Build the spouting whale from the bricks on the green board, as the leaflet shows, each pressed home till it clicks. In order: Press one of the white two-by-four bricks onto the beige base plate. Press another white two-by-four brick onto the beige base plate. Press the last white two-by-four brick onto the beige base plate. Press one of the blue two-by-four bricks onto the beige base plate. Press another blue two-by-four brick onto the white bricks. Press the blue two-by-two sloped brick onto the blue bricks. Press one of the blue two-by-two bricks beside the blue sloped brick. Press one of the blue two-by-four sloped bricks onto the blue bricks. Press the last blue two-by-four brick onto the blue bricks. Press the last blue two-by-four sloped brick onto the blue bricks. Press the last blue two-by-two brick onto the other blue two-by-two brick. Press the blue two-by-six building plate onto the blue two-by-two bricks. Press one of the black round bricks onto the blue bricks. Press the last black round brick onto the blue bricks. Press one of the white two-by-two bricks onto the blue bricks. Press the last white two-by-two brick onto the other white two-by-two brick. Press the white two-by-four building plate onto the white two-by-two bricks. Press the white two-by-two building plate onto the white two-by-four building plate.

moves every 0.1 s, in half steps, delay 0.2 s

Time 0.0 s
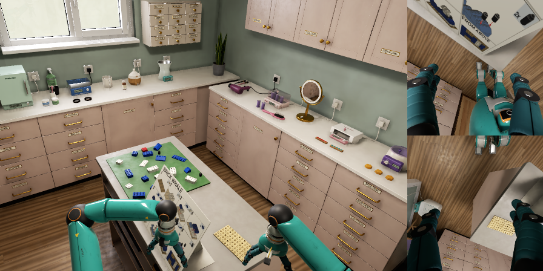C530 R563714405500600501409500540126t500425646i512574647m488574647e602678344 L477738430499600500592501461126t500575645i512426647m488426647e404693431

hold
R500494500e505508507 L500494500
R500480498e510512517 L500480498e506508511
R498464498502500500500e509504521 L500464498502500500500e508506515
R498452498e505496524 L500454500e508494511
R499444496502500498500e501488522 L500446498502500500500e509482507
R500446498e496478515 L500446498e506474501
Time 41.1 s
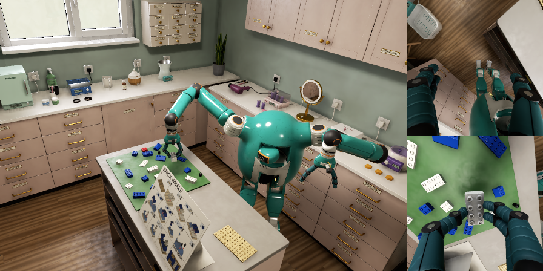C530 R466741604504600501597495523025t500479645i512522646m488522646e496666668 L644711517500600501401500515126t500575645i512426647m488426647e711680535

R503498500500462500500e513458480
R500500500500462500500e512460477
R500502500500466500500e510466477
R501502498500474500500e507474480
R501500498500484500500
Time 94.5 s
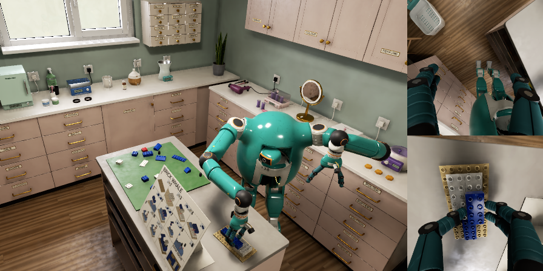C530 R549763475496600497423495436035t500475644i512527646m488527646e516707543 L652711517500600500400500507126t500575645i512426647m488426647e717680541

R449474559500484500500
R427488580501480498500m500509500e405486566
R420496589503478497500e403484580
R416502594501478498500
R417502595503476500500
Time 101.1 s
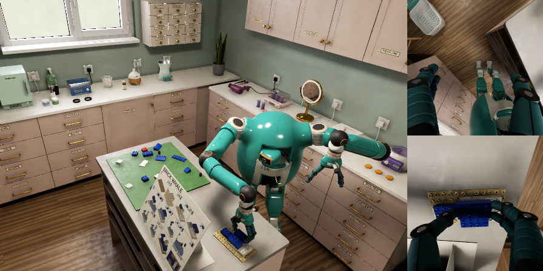C530 R556761479501600499565499424057t500461645i512535647m488535646e515706543 L652711517500600501400500507126t500575645i512426647m488426647e717680541

hold
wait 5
R497502500
R494506498501502498500
R494508498
R498506499
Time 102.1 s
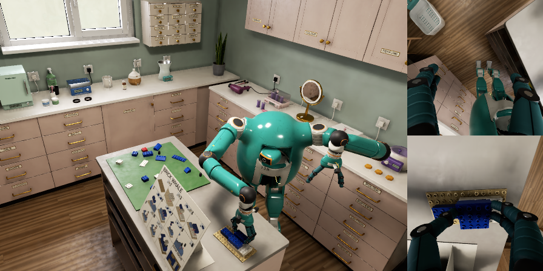C530 R556762479501600499564499424057t500461645i512535647m488535646e515707543 L652711517500600501400500507126t500575645i512426647m488426647e717680541

R500506500
R500510500
R500518500502500501500
R499522502
R497530503
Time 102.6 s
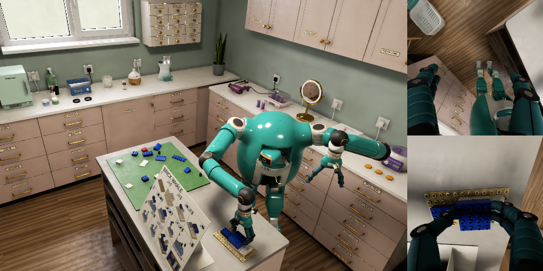C530 R555764479502600500564499423057t500461645i512535647m488535646e515708543 L652711517500600501400500507126t500575645i512426647m488426647e717680541

R497538503504500501500
R497534503
hold
hold
hold
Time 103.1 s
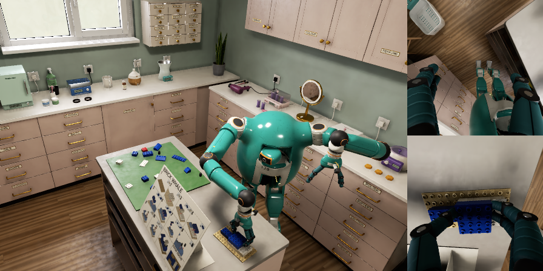C530 R555765479501600500564499423057t500460645i512535646m488535646e516709543 L652711518500600501400500507126t500575645i512426647m488426647e717680541

hold
R497516503502500501500t500519497i500485498m500485498
R499504502500500500500t500506500i500495500m500495500
R500498500t500499500i500501500m500501500
R500494500t500498500i500502500m500502500
R500492500t500497500i500503500m500503500
R500488500t500496500i500504500m500504500
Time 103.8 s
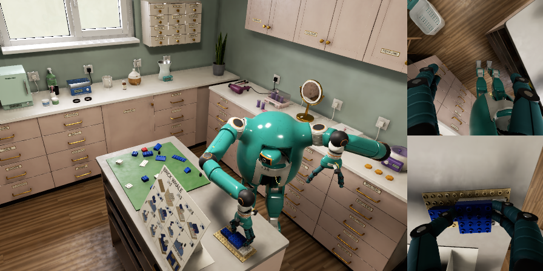C530 R555765479501600500564499423060t500459646i512536647m488536647e515709543 L652711517500600501400500507126t500575645i512426647m488426647e717680540

R499476502t500488500i500513500m500513500
R495462506500498500500t500487500i500516500m500516500
R471462530500494500500t500490500m500513500e457476521
R443474556500490500500t500496500e425480546
R422490578500488500500
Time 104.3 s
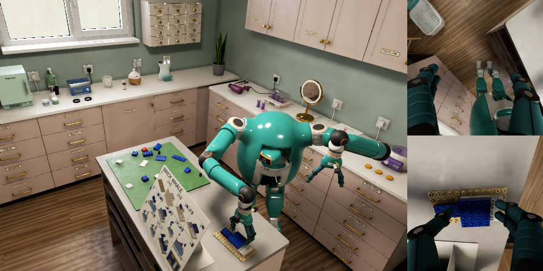C530 R554759479501600500564499423081t500449646i512547647m488547647e514706543 L652711517500600500400500507126t500575645i512426647m488426647e717680541

R414496587500486500500
R410504591501486498500
R411502590501486498500
R411502590503486500500
R410502591503484500500
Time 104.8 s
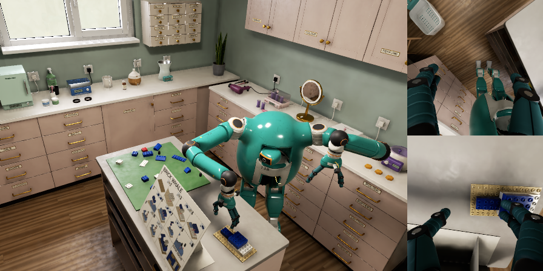C530 R535756500501600498572498431092t500445646i512554647m488554647e491702562 L652711517500600501400500507126t500575645i512426647m488426647e717680541

R411502592503484500500
R411502590500486500500
R412502588500486500500
R411502590503486500500
R411500590503486500500
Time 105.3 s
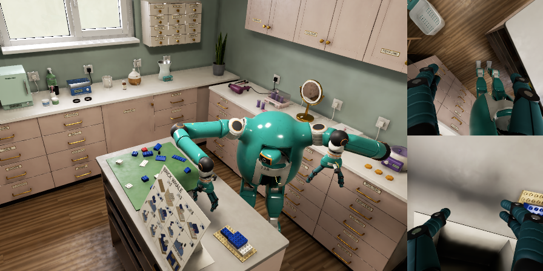C530 R510756524501600499581498442092t500445646i512554647m488554647e475692591 L652711517500600501400500507126t500575645i512426647m488426647e717680541

R407500588500486500500
R404500583500486500500
R399500576500486500500e527438563
R392502565500486500500
R390502553500486500500
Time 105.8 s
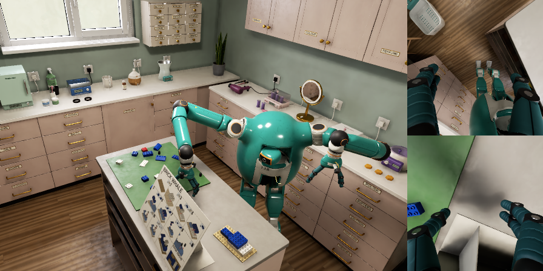C530 R489756546501600499588498452092t500445646i512554647m488554647e478669617 L652711517500600501400500507126t500575645i512426647m488426647e717680541

R384502539500490500500
R388504524
R409510516
R438514510
R465516507
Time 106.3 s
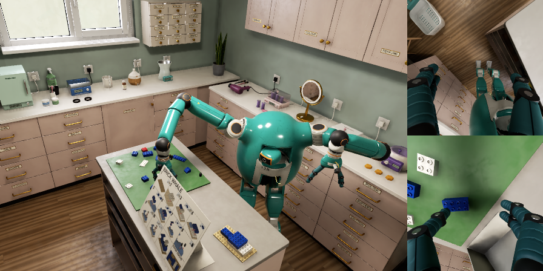C530 R456757562502600499592497462092t500445646i512554647m488554647e480664624 L652711517500600500400500507126t500575645i512426647m488426647e717680541

R483518504
R494512500
hold
hold
hold
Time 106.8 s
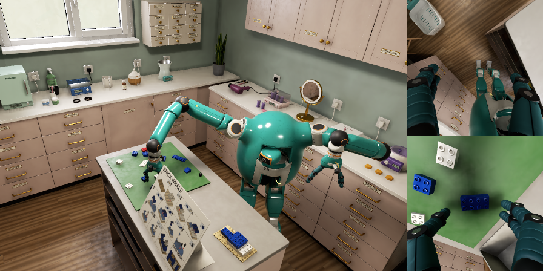C530 R447760563502600499592498462092t500445646i512554647m488554647e478668621 L652711517500600501400500507126t500575645i512426647m488426647e717680541

hold
R503526497t500510500i500492500m500492500
R504548498t500513500i500488500m500488500
R503546500i500488500m500488500
R500528500i500488500m500488500
R500512500t500503500i500488500m500488500
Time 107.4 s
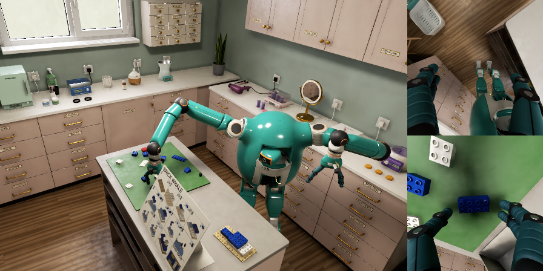C530 R447766563502600499592498462079t500452646i512549647m488548647e477670620 L652711517500600501400500507126t500575645i512426647m488426647e717680541

Rt500503500i500495500m500495500
Rt500505500i500495500m500495500
Rt500504499
Rt500514498i500489498m500489498
Rt500523495i500482496m500482496
Rt500525495i500480496m500480496
Rt500527493i500479495m500479495
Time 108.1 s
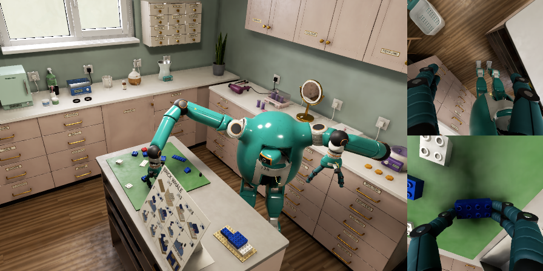C530 R447769563502600499592498462060t500459645i512536647m488536647e477671619 L652711517500600501400500507126t500575645i512426647m488426647e717680541

R500496500t500527494
R500480500
R507460498t500526494i500480496
R538452499
R574456501
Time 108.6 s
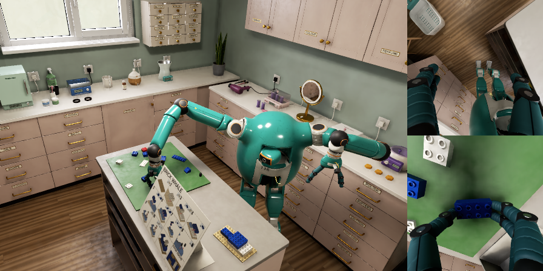C530 R447766563502600499592498462057t500460645i512535646m488535646e477670619 L652711517500600501400500507126t500575645i512426647m488426647e717680540

R602470499500494500500
R619486495500488500500
R625494485501482498500
R621496471501476498500
R614498448501472498500
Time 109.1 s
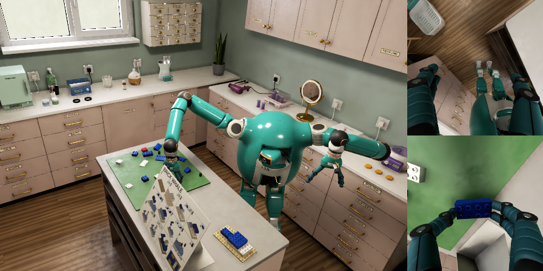C530 R471758562501600499595499468057t500460645i512535646m488535646e482662625 L652711517500600501400500507126t500575645i512426647m488426647e717680540

R603496431501470498500
R595496416500470497500
R587496406498472499500
R580496403500472500500e484594393
R580496400500472500500
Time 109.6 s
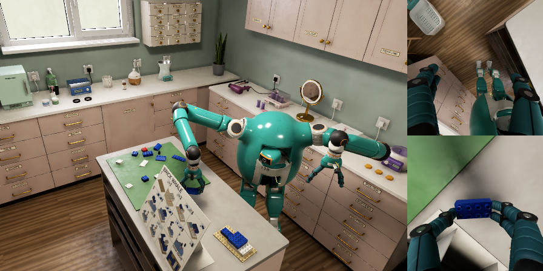C530 R500757544502600500600498494057t500460645i512535646m488535646e476673614 L652711517500600501400500507126t500575645i512426647m488426647e717680540

R580496400500472500500
R580496400498472499500t500525495m500480496
R578496398498472499500
R577496400500472500500
R580496400499472502500
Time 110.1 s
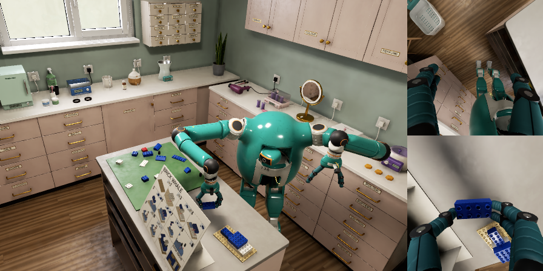C530 R521756517502600501598498519057t500460645i512535646m488535646e478696583 L652711517500600501400500507126t500575645i512426647m488426647e717680540

R580498400497472500500e580514403
R580498400497472500500
R580498400497472500500
R580500400498472499500
R576502401498472499500
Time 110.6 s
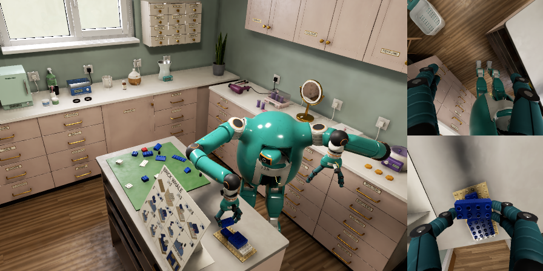C530 R542755490502600501590498544057t500460645i512535646m488535646e499703554 L652711517500600500400500507126t500575645i512426647m488426647e717680541

R565506413497476500500
R552514431497480500500
R533522457497488500500
R513528479497494500500
R501524493
